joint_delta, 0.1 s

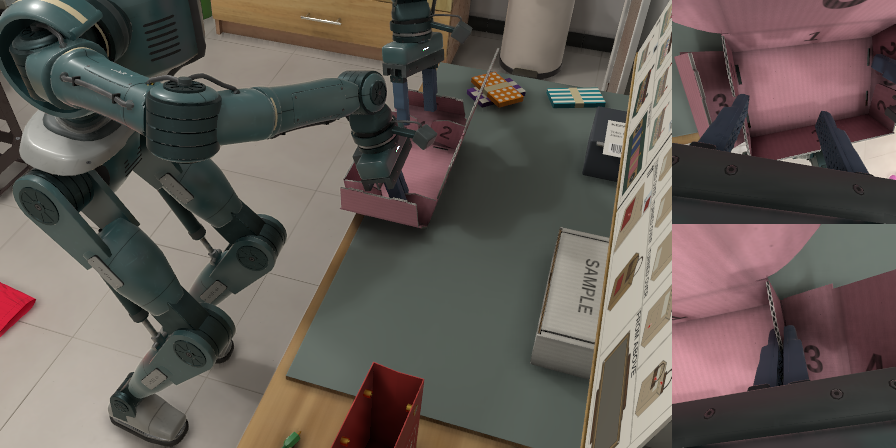R joints 100 27 -111 95 -103 65 -108, 543 -99 41, 37 1 -93, 1 -100 -1, 2. L joints 97 32 -94 95 92 -73 44, 515 69 107, 19 -23 -95, -35 -92 15, 69. Torso joints 297. Base. Camera 754 -1030 851, -25 70 -67, 94 33 0

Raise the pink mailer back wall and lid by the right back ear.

R484493494481501489487498 L483504516460541468193531 T504 B500500500
